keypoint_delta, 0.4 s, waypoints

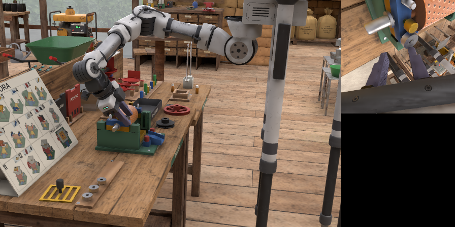R -133 466 1416, 53 78 34, 6 -44 90, 35. Base. Camera 1399, 1 30 95, 100 -2 0

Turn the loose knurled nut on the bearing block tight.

R484506516499499500500505493 B500500500
